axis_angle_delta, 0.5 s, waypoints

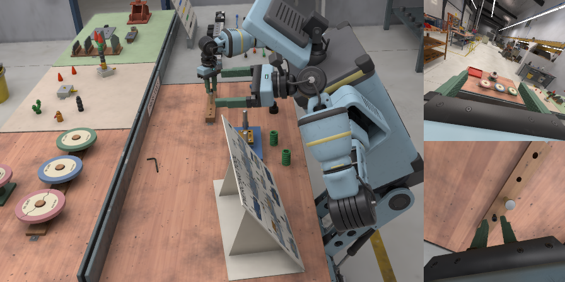R 508 -466 71, 0 0 -100, 71 70 0, 27. L 412 410 512, 99 -11 -7, -10 -98 16, 110. Base. Camera 363 1425 1013, 7 -84 -54, -100 -4 -7

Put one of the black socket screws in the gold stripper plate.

right position: 0.0 0.0 -1.6; rotation: -0.04 -0.98 -0.19 0.1; gripper: 2.3
left position: 0.0 0.0 0.0
base: 0.0 0.0 0.0
